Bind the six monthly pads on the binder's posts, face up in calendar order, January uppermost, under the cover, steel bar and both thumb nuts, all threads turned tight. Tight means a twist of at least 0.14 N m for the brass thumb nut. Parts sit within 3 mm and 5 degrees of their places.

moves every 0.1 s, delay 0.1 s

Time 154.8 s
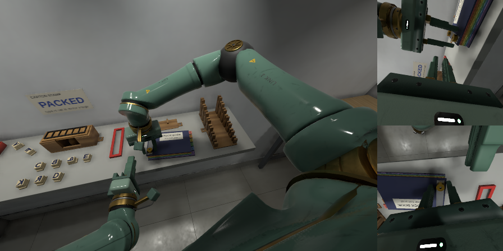C546 R463614330500600500412500453032e529531338 L450606315484510598500599490012e398587226 E467546

R500499499500488500500
hold
R500499500500500500500
hold
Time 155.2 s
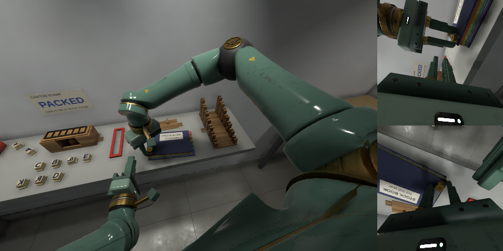C546 R463614330500600499431500428032e528530337 L450606315484510598500599490012e398587226 E467546

hold
R501500500500506500468
R501501500500515500500
R500500500500532500500
R500500500500547499500
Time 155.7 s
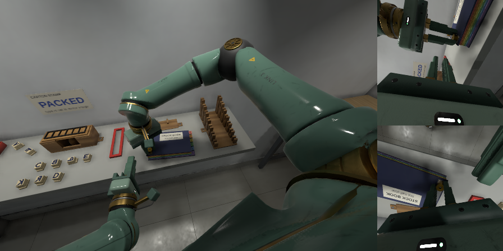C546 R463614330500600499420500440018e529531338 L450606315484510598500599490012e398587226 E467546

R500501500500554499500
R501501500501555500500e504511502
R501501500501555500500
R501501500500555500500
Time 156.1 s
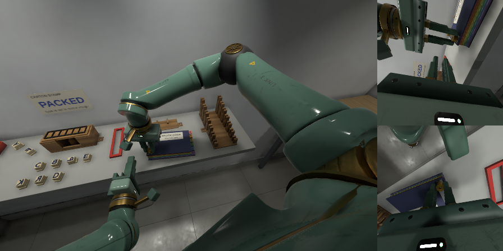C546 R463614330500600500401500516018e530534338 L450605315484510598500599490012e398587226 E467546

R501501500500555500500
R501501500500555500500
R501501499500555500500
R501501499500555500500
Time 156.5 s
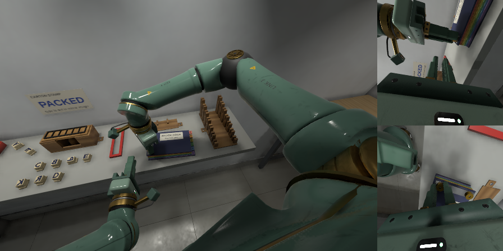C546 R463614331500600500445500584018e531537338 L450605315484510598500599490012e398587226 E467546

R501501499500555500500
R502501499499555500500
R502501499499555500500
R501501499500556499500
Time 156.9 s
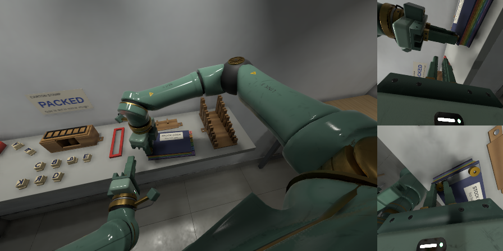C546 R463614331500600500525500597018e532541338 L450605315484510598500599490012e398587226 E467546

R501501499500556499500
R501501499500554500500
R501500498500548500500
R501500498499542500500
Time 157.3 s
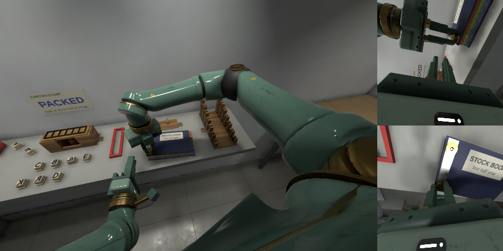C546 R463614331500600500588500548018e533546338 L450605315484510598500599490012e398587226 E467546

R500500498499532500500
R500500499500522500500
R500500499500512500500
hold
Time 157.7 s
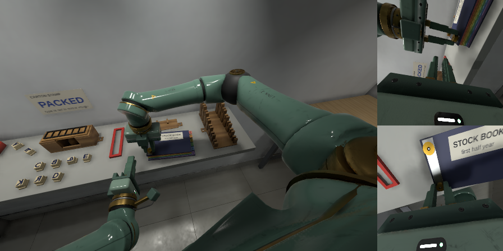C546 R463614331500600500600500508018e534549338 L450605315484510598500599490012e398587226 E467546

hold
R500500499500509500500
R500500499500518500500
R500500499500521500500
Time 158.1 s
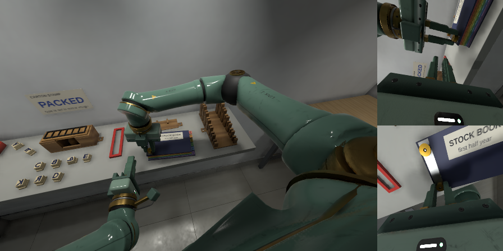C546 R463614331500600500600500498018e534550338 L450605315484510598500599490012e398587226 E467546

R500500499499520500500
R500500499499513500500
hold
hold
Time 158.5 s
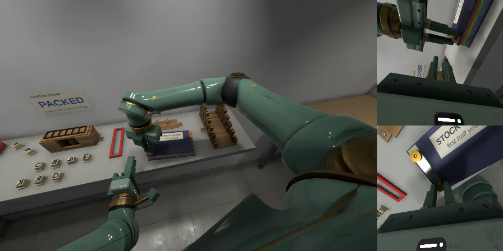C546 R463614331500600500597500475018e534551338 L450605315484510598500599490012e398587226 E467546

R500500499500508500500
R500500499500514500500
R500500499500510500500
R500500499500504500500
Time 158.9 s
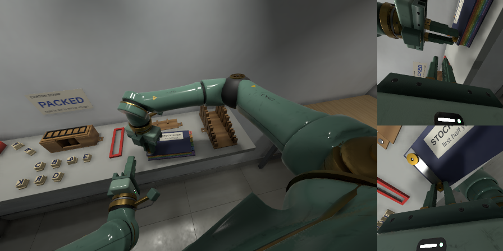C546 R463614331500600500593500464018e534552337 L450605315484510598500599490012e398587226 E467546

hold
hold
R500500499500501500522
hold
hold
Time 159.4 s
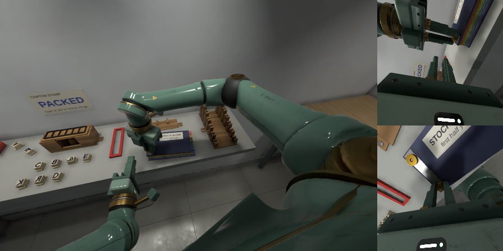C546 R463614330500600500593500463019e534552337 L450605315484510598500599490012e398587226 E467546

hold
hold
hold
R500493500
R500485500
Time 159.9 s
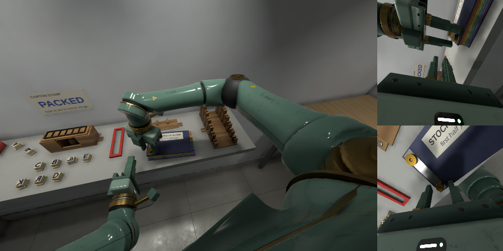C546 R463614330500600500593500462040e534552337 L450605315484510598500599490012e398587226 E467546

R504477498
R509470496
R518466493
R528466490
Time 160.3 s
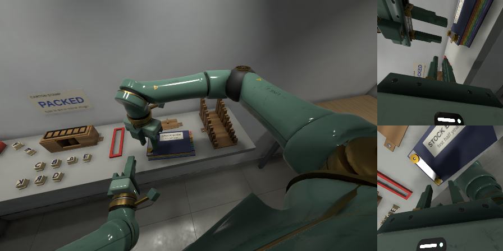C546 R465603329500600500593500462040e536547339 L450605315484510598500599490012e398587226 E467546

R538473489
R545481489
R548486489
R548486489
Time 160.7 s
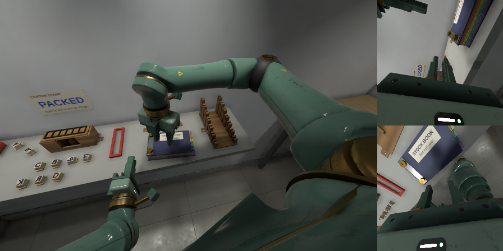C546 R482593325499600500593501462040e550541341 L450605315484510598500599490012e398587226 E467546

R541488490
R532491492
R518495495
hold
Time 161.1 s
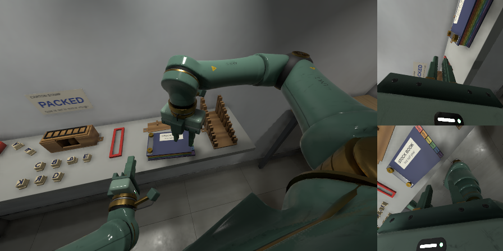C546 R498588321499600500592501462040e567538339 L450605315484510598500599490012e398587226 E467546

hold
hold
hold
hold
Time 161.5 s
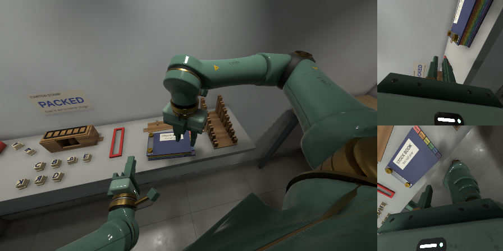C546 R498588321500600500593500462040e568538339 L450605315484510598500599490012e398587226 E467546

hold
hold
hold
hold
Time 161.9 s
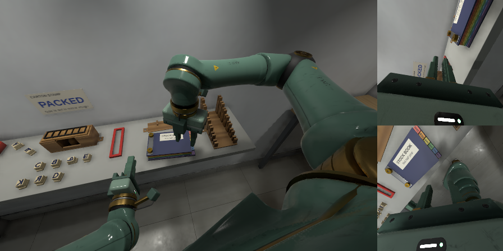C546 R498588321500600500593500462040e568538339 L450605315484510598500599490012e398587226 E467546

hold
hold
hold
hold
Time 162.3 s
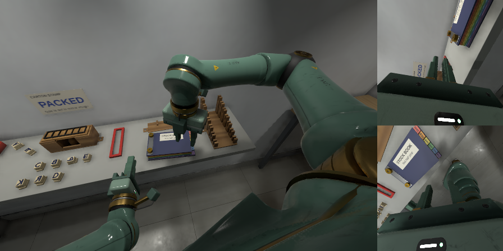C546 R498588321500600500593500462040e568538339 L450605315484510598500599490012e398587226 E467546

done
